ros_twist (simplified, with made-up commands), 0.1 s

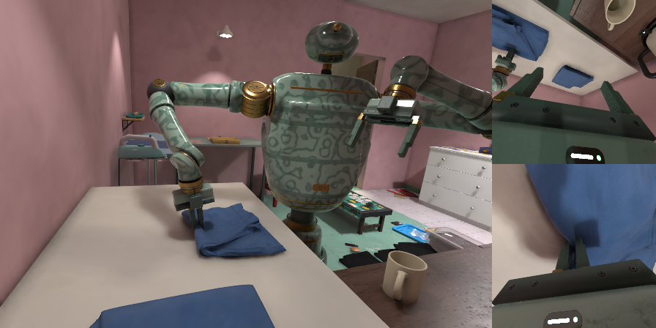R 241 -406 863, -6 16 -99, -32 93 17, 8. L 382 21 1152, 27 -42 -86, 85 53 1, 110. Base. Camera 956 -344 1227, -97 10 -22, 8 99 7

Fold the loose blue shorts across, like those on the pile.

right_twist: {linear: {x: 0.000, y: -0.001, z: 0.004}, angular: {x: 0.00, y: 0.00, z: 0.00}}
right_gripper: {position: 0.006}
left_twist: {linear: {x: 0.000, y: 0.000, z: 0.000}, angular: {x: 0.00, y: 0.00, z: 0.00}}
left_gripper: {position: 0.110}
cmd_vel: {linear: {x: 0.000, y: 0.000}, angular: {z: 0.00}}
